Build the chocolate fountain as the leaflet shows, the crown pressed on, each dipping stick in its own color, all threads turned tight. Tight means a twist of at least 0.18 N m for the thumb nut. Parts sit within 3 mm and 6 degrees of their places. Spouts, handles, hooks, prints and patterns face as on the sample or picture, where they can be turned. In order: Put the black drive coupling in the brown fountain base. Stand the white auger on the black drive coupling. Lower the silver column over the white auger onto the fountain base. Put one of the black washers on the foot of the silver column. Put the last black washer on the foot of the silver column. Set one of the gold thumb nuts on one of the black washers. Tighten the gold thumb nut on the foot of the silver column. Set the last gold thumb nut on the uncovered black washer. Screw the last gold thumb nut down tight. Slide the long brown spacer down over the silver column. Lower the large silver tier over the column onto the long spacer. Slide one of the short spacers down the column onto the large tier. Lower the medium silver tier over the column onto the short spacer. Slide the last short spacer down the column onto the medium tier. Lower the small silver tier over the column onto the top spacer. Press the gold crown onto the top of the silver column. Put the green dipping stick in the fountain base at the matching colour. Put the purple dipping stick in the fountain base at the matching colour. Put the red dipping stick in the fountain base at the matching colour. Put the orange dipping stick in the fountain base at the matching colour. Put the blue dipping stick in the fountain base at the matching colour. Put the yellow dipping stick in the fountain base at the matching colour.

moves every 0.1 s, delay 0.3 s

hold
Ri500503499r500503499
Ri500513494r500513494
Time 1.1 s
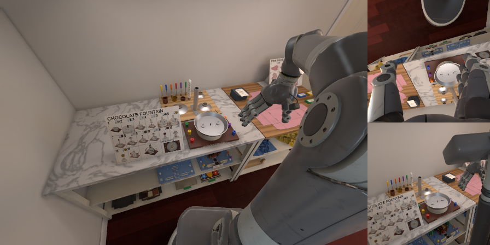C546 R588604359500600500400500504152t500408676i530590678m500590678r470590678e545526270

Ri500520490r500520490
Ri500528483r500528483
Ri500522485r500522485
Ri500512491r500512491
Ri500506495r500506495
hold
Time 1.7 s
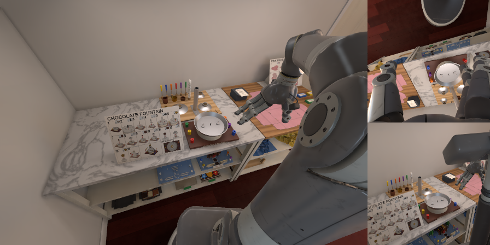C546 R588604359500600500400500504152t500407676i530615665m500590678r470615665e545526270

Rt500501500m500499500
Rt500509500m500491500
Rt500512500m500488500
Rt500511499m500489499
Rt500509499m500490499
Rt500507500m500489500
Rt500507500m500488500
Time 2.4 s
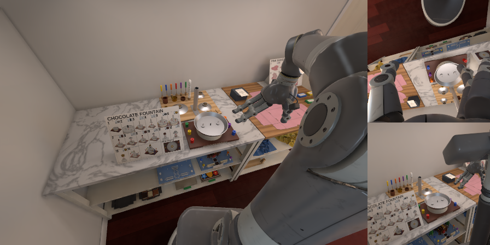C546 R588604359500600500400500504143t500415677i530623658m500582679r470623658e545526270

Rt500507500m500488500
Rt500507500m500488500
Rt500508500m500488500
Rt500508499m500488500
Rt500509500m500488500
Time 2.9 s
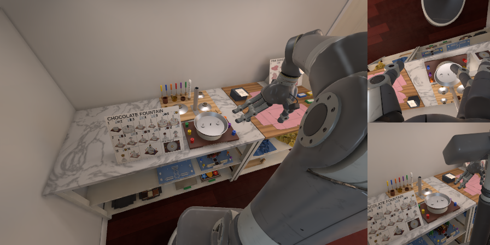C546 R588604359500600500400500504114t500427676i530623658m500564678r470623658e545526270

Rt500509500m500488500
Rt500510500m500488500
Rt500510500m500488500
Rt500510500m500488500
Rt500509500m500489500
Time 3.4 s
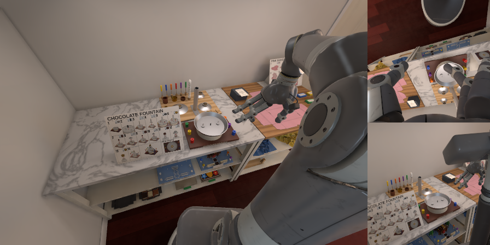C546 R588604359500600500400500504085t500438676i530623658m500546678r470623658e545526270

Rt500511500m500495500
Rt500512500m500496500
Rt500512500
Rt500512500m500499500
Rt500501500m500498500
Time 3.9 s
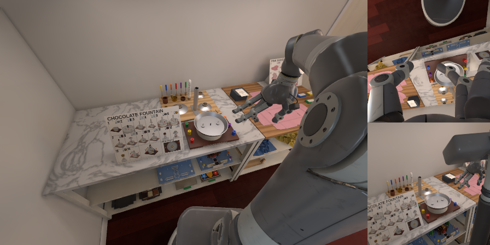C546 R588604359500600500400500504055t500451676i530623658m500530678r470623658e545526270

Rt500510497i500499501m500484495r500499501
Rt500505500i500501499m500501500r500501499
Rt500505500m500504501
Rt500503500m500501501
Rt500501500i500502498m500503501r500502498
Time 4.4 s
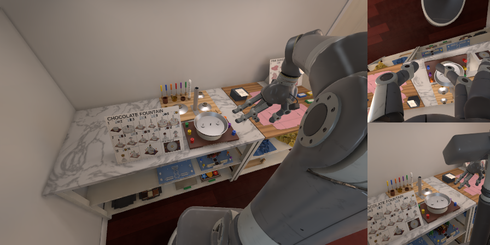C546 R588604359500600500400500504038t500463676i530623658m500525677r470623658e545526270

Rt500501500
Ri500503497r500503497
hold
B501500498
B502500492
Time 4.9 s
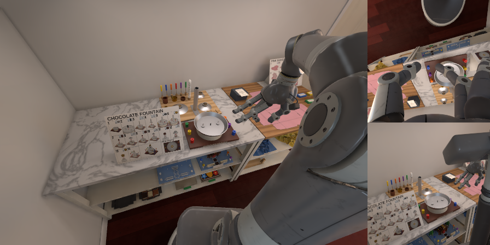C546 R588604359500600500400500504035t500469676i530622659m500527678r470622659e545526270

B503500484
B505500476
R501500500 B507500469
B509500462
R501500500 B511500455
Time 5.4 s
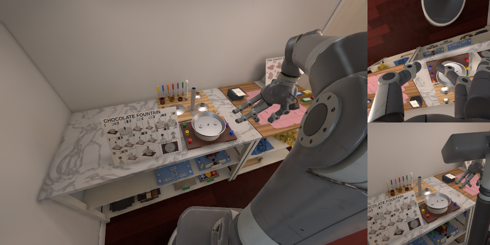C546 R588604359500600500400500504035t500469676i530622659m500528678r470622659e545526270

B512499449
B514499443
B515499439
B516499434
B516499429
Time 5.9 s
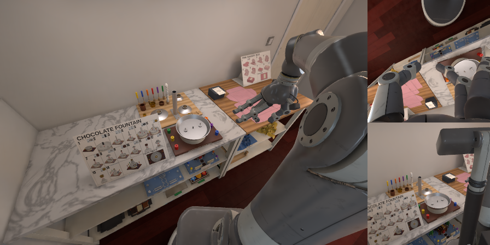C546 R588604359500600500400500504035t500469676i530622659m500528678r470622659e544526270

R501500499 B517499426
B518499424
B519499421
B519498419
B519498418
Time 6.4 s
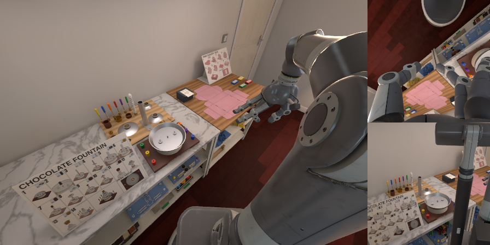C546 R588604358500600500400500504035t500469676i530622659m500528678r470622659e544526269

B519498420
B519498422
B519499423
B518499425
B517499426
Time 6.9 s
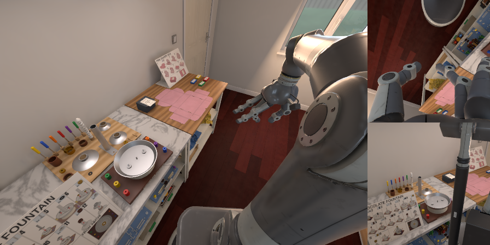C546 R588604358500600500400500504035t500469676i530622659m500528678r470622659e544526269

B517499430
B516499435
B514499440
B512499446
B511499452
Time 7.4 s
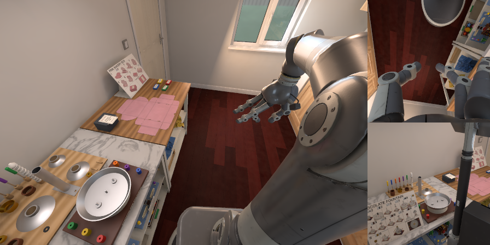C546 R588604358500600500400500504035t500469676i530622659m500528678r470622659e544526269

B510499458
R499500501 B509499465
B507499473
B505499480
B503499487
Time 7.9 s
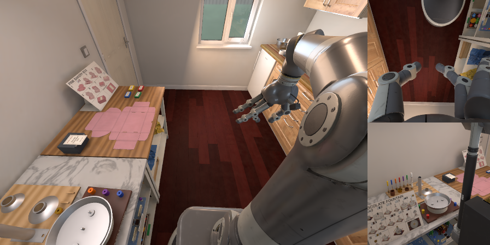C546 R588604358500600500400500504035t500469676i530622659m500528678r470622659e544526270

R499500500
B500499502
B501499509
B503500516
B505500524
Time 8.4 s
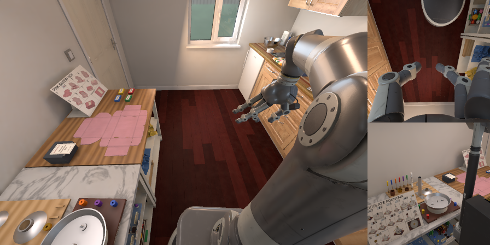C546 R588604359500600500400500504035t500469676i530622659m500528678r470622659e545526270

B507500531
R499500500 B508500538
B509500544
B510500549
B511500555
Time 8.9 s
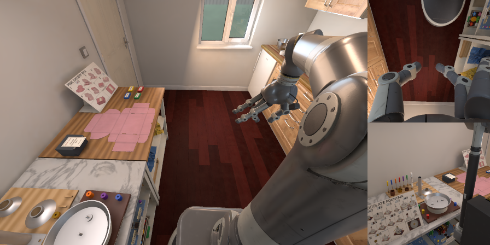C546 R588604359500600500400500504035t500469676i530622659m500528678r470622659e545526270

B513500561
R499499500 B514500566
B514500571
R499500500 B515501575
B516501578
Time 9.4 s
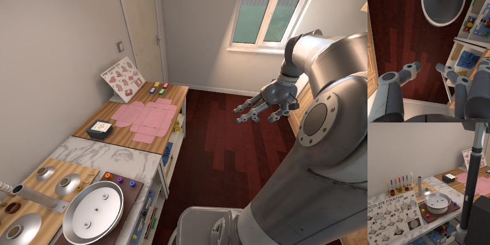C546 R587604359500600500400500504035t500469676i530622659m500528678r470622659e545526269

B517501581
B517501583
B518501586
B518501586
B518501586
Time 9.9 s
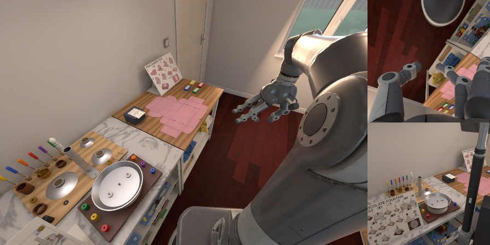C546 R587604359500600500400500504035t500469676i530622659m500528678r470622659e545526269

B517501587
B517501586
B517501584
B517501581
B516501578
